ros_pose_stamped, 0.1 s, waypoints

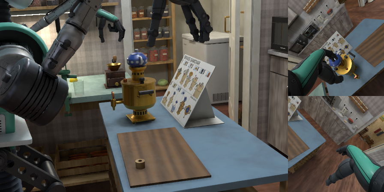R 366 -470 468, 1 0 -100, 100 1 1, 96, tips 15 -12 123, 21 106 124, 4 106 125, -13 107 122, -28 104 102. L 497 343 400, 1 1 -100, -91 41 -1, 60, tips 15 -9 125, 23 -84 125, 7 -84 125, -10 -40 66, -21 -39 59. Base. Camera -4 -1128 546, 39 88 -26, 91 -41 -5
right_pose: {position: {x: 0.3656, y: -0.4698, z: 0.4678}, orientation: {x: 0.704, y: 0.710, z: 0.003, w: 0.001}}
right_gripper: {position: 0.0960}
right_thumb: {thumb_x: 0.0149, thumb_y: -0.0120, thumb_z: 0.1231}
right_index: {index_x: 0.0211, index_y: 0.1056, index_z: 0.1242}
right_middle: {middle_x: 0.0039, middle_y: 0.1063, middle_z: 0.1253}
right_ring: {ring_x: -0.0126, ring_y: 0.1067, ring_z: 0.1216}
right_little: {little_x: -0.0282, little_y: 0.1044, little_z: 0.1022}
left_pose: {position: {x: 0.4969, y: 0.3428, z: 0.3995}, orientation: {x: -0.541, y: 0.841, z: 0.000, w: 0.007}}
left_gripper: {position: 0.0601}
left_thumb: {thumb_x: 0.0146, thumb_y: -0.0089, thumb_z: 0.1248}
left_index: {index_x: 0.0234, index_y: -0.0840, index_z: 0.1255}
left_middle: {middle_x: 0.0067, middle_y: -0.0840, middle_z: 0.1252}
left_ring: {ring_x: -0.0096, ring_y: -0.0400, ring_z: 0.0656}
left_little: {little_x: -0.0210, little_y: -0.0391, little_z: 0.0592}
base: {forward: 0.0000, left: 0.0000, turn_left: 0.000}

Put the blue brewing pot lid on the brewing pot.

right_pose: {position: {x: 0.3663, y: -0.4700, z: 0.4674}, orientation: {x: 0.707, y: 0.707, z: 0.000, w: 0.000}}
left_pose: {position: {x: 0.4652, y: 0.3416, z: 0.4015}, orientation: {x: -0.544, y: 0.839, z: 0.001, w: 0.003}}
left_gripper: {position: 0.0602}
left_thumb: {thumb_x: 0.0146, thumb_y: -0.0088, thumb_z: 0.1248}
left_index: {index_x: 0.0234, index_y: -0.0842, index_z: 0.1255}
left_middle: {middle_x: 0.0066, middle_y: -0.0842, middle_z: 0.1253}
left_ring: {ring_x: -0.0096, ring_y: -0.0399, ring_z: 0.0656}
left_little: {little_x: -0.0216, little_y: -0.0391, little_z: 0.0587}
base: {forward: 0.0000, left: -0.0006, turn_left: 0.000}
